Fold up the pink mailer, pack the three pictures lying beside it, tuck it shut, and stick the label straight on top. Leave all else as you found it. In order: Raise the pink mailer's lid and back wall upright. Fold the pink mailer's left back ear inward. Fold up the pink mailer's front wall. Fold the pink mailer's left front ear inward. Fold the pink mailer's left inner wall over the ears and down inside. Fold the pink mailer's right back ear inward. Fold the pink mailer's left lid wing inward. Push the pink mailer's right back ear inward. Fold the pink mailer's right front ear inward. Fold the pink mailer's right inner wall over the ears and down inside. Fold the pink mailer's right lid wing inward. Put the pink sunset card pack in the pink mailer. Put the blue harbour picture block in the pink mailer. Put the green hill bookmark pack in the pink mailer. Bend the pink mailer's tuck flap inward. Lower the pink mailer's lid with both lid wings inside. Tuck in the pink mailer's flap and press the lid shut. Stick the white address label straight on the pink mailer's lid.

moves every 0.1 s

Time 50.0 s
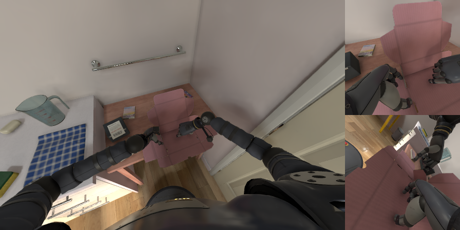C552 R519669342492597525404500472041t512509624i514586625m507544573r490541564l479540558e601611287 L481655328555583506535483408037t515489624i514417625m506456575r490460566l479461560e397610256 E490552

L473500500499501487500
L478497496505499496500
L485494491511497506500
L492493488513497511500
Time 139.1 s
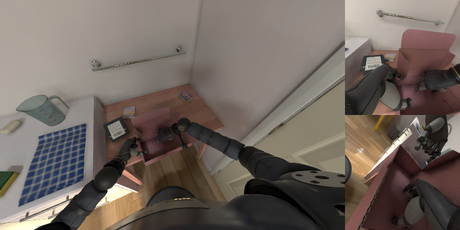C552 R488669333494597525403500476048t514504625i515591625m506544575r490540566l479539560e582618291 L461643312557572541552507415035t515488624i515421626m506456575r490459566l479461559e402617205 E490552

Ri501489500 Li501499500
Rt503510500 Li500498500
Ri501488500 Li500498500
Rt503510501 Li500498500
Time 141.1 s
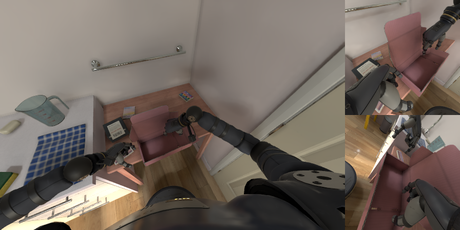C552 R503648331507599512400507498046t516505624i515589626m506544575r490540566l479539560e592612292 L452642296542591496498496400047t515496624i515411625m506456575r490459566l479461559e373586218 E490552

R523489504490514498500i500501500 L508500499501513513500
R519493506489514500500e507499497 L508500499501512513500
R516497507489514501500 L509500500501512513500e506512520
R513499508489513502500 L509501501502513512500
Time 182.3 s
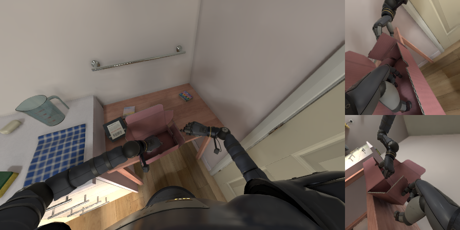C552 R518656340430566528430429493030t515515624i515578626m506543574r490540566l478539559e590626258 L474669319486597521417500444046t512494624i514411625m506456572r490459564l479461559e395610252 E490552

R483500496492495503500
R484500497492495503500i500502499
R485501498492494504500
R487502498492494503500l501500500
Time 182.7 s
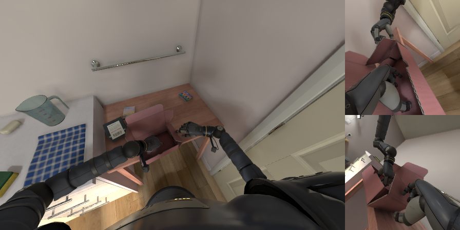C552 R512656337426565516434425495032t515515624i514580625m506543574r490540566l478539559e588627263 L474669319486597521417500444046t512494624i514411625m506456572r490459564l479461559e395610252 E490552

R489502499492495503500i501501500
R492501500493496503500
R492500500497495499500i501500501
R489499499505495493500
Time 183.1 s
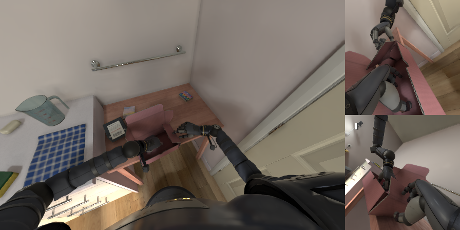C552 R508656335423563503437423498033t515514624i515581625m506543574r490540566l479539559e585627267 L474669319486597521417500444046t512494624i514411625m506456572r490459564l479461559e395610252 E490552

R488498499509495488500
R487498497508495485500i500499500
R486499497507495483500
R486500497507496483500
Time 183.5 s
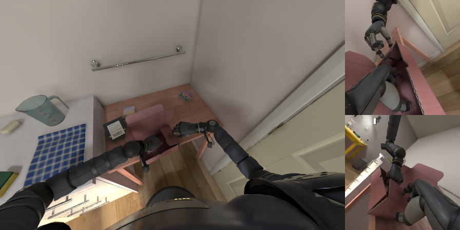C552 R503655333437578507423439483032t515514624i515580625m506543574r490540566l479539559e589624270 L474669319486597521417500444046t512494624i514411625m506456572r490459564l479461559e395610252 E490552

R487502497506497484500i500499500
R488503497505498484500
R490503497504500486500
R492503498504502489500
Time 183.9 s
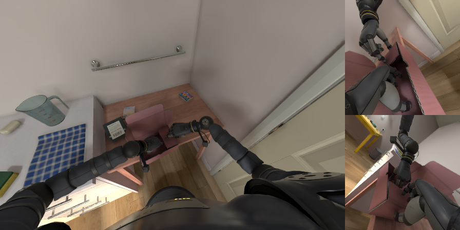C552 R500656331455588512412458476032t515514624i515579625m506543574r490540566l479539559e591622274 L474669319486597521417500444046t512494624i514411625m506456572r490459564l479461559e395610252 E490552

R495503500503503492500
hold
R498502502
hold
hold
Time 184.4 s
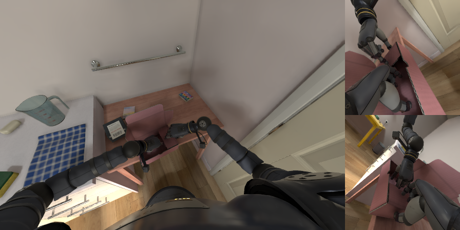C552 R499656330463591517408467477032t515514624i515579625m506543574r490540566l479539559e591622275 L474669319486597521417500444046t512494624i514411625m506456572r490459564l479461559e395610252 E490552

R498503502503499497500i500495500
R498504502506499494500
R498504502507499494500i500495500
R498504503507499493500i500495500
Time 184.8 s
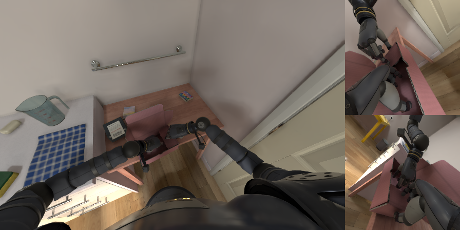C552 R499657331468592523407475474031t515514624i515576626m506543574r490540566l479539559e592622275 L474669319486597521417500444046t512494624i514410625m506456572r490459564l479461559e395610252 E490552

R498505504506497489500i500494500
R497507505505495485500
R497508505505493484500i500493500
R498508505505491484500t501507500i501493499
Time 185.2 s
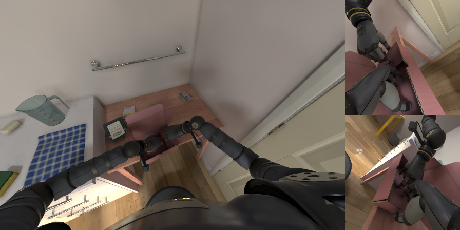C552 R499659332484594531406496465029t515514624i515573626m506543574r490540566l479539559e589620281 L474669319486597521417500444046t512494624i514410625m506456572r490459564l479461559e395610252 E490552

R499509505505491485500t501508499i501493498m500500498r500500498l500500499
R499509505505491486500t500509499i501492498r500500497l500500498
R500507505505492488500t500506499i501492499m500500497
R501506505504494491500l500500498
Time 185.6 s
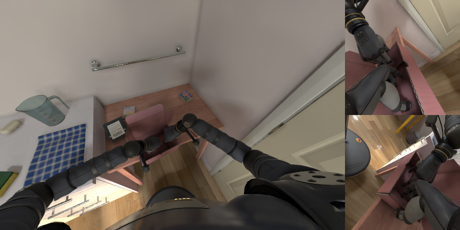C552 R499662333499593538413518454017t515523623i515568625m506543572r490540564l479539558e585619288 L474669319486597521417500444046t512494624i514410625m506456572r490459564l479461559e395610252 E490552

R501506505503496494500t500503500
R501507504502499496500t500503500i500494499r500501499
R501506504501500497500t500503500i500494499
R502505504t500503500
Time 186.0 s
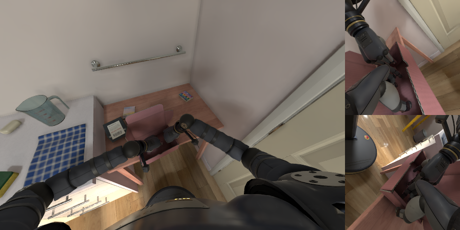C552 R500663334504591542416526451012t515527623i515565624m506543570r490541563l479539556e584618289 L474669319486597521417500444046t512494624i514410625m506456572r490459564l479461559e395610253 E490552

R502505505
hold
hold
L493517500499501499500
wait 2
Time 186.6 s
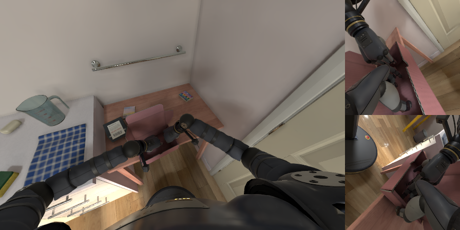C552 R500664334504591542417526451011t516528623i515565625m506543570r490541562l479539556e584618290 L474669320486597520417500444045t512494624i513410625m506456572r490459564l479461559e395610253 E490552

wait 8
R501503504
R500502503
R500502503
hold
R501503504
hold
R502503505
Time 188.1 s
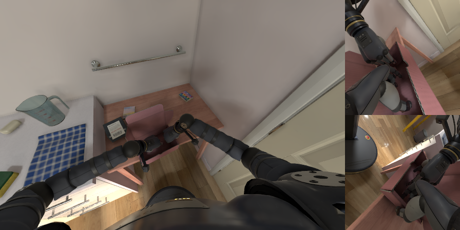C552 R500663334504591542417526451011t516528623i515565625m506543570r490541562l479539556e584618290 L474669319486597520417500444046t512494624i513410625m506456572r490459564l479461559e395610253 E490552

R502504505
hold
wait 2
R498503502
R495502500
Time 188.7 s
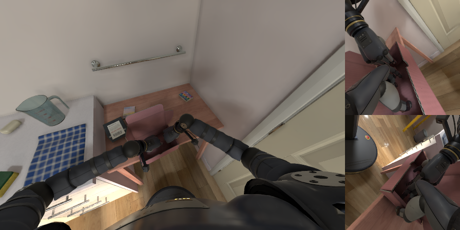C552 R500663334504591542417526451011t515528624i515564625m506543570r490541562l479539556e584618290 L474669319486597520417500444046t512494624i513410625m506456572r490459564l479461559e395610253 E490552

R495502501
R496502501t500506499i501494499
R498502502t500509498i501494499
Rt500511498i501494499m500501499
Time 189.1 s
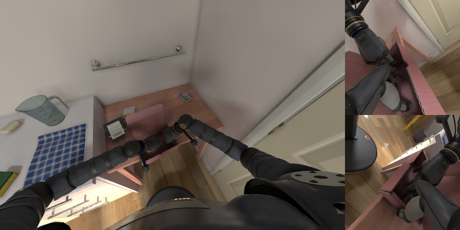C552 R499663333504591542417526452011t516526624i516561624m506543570r490541562l479539556e583619289 L474669319486597520417500444046t512494624i514411625m506456572r490459564l479461559e395610253 E490552

R500503503t501512497i501493498r500500499
R501503504t500513497i501491498l500501499
R502504504t501514496i502489497
R502504504t501514496i502488496
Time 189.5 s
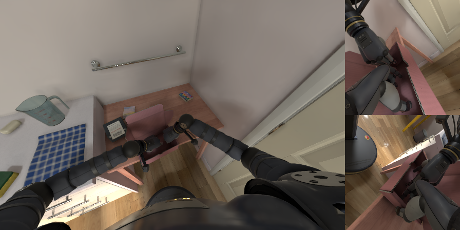C552 R500663334504591542416526451010t516528624i516562625m506544569r490541562l478540556e583618290 L474669319486597521417500444046t512494624i514410625m506456572r490459564l479461559e395610253 E490552

R502505504t501515496i502486496m500500499
R502505504t501515496i502484495r500500499
Rt501516495
Rt501517495i503482494l501500499
Rt501518494i503481493
Rt502519494i504480493m500500499
R502504504t502520493i504479492r500500499
R501502504t502521493i504478492
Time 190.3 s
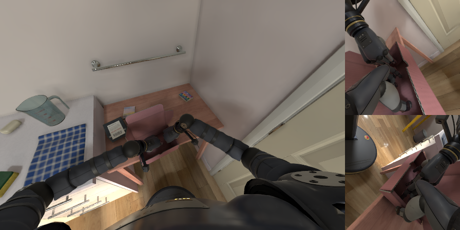C552 R500663334504591541416525451009t516529624i516562625m506544568r490541561l479540555e584618290 L474669319486597520417500444046t512494624i514410625m506456572r490459564l479461559e395610253 E490552

R500500503t501522492i503477491m500500499r500501499
R500498503t501523492i503476490l500500499
R500497503t502524491i504475490
R500496503
